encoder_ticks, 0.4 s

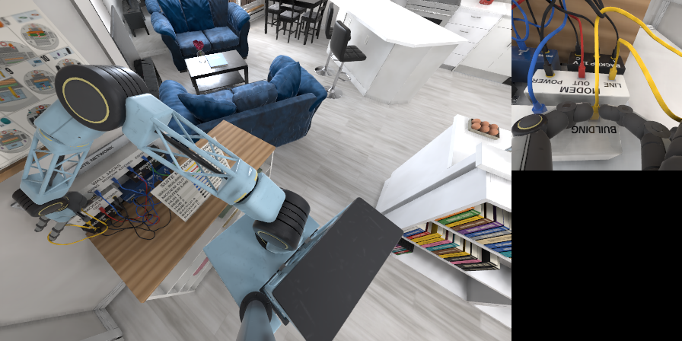R joints -22 51 34 90 -73 35 -8, 705 575 1079, 44 20 -87, -31 95 6, 7, tips 0 -17 159, 30 125 156, 0 13 161, -30 126 156. Torso joints 671. Base. Camera -8 157 1809, 41 -35 -84, -65 -76 0
1795,2633,2438,3076,1212,2441,1959,7,0,-17,159,30,125,156,0,13,161,-30,126,156,671,0,0,2048

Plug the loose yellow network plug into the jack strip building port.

1800,2633,2447,3081,1199,2446,1969,8,0,-19,157,30,124,157,0,18,159,-30,125,157,672,0,0,2048
